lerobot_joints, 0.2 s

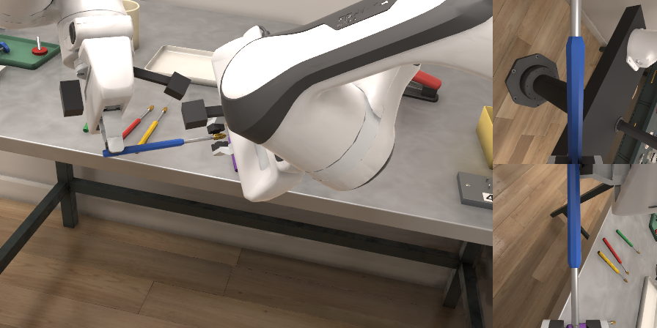R joints -49 42 74 140 -9 2 -119, 551 -52 130, 19 69 -69, 59 48 64, 16. L joints -49 56 81 122 -16 63 -7, 470 56 136, -53 -42 -73, -57 -46 68, 8. Camera -57 -245 516, 81 20 -56, 29 -95 8
{"right_j1.pos": -48.9, "right_j2.pos": 42.3, "right_j3.pos": 74.1, "right_j4.pos": 139.6, "right_j5.pos": -8.6, "right_j6.pos": 1.6, "right_j7.pos": -118.7, "right_grip.pos": 20, "left_j1.pos": -48.6, "left_j2.pos": 56.1, "left_j3.pos": 81.0, "left_j4.pos": 122.3, "left_j5.pos": -16.3, "left_j6.pos": 63.3, "left_j7.pos": -7.1, "left_grip.pos": 10}

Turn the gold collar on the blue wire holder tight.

{"right_j1.pos": -49.0, "right_j2.pos": 42.3, "right_j3.pos": 74.2, "right_j4.pos": 139.6, "right_j5.pos": -8.6, "right_j6.pos": 1.8, "right_j7.pos": -118.8, "right_grip.pos": 0, "left_j1.pos": -48.6, "left_j2.pos": 56.0, "left_j3.pos": 81.0, "left_j4.pos": 122.4, "left_j5.pos": -16.4, "left_j6.pos": 63.2, "left_j7.pos": -7.1, "left_grip.pos": 0}
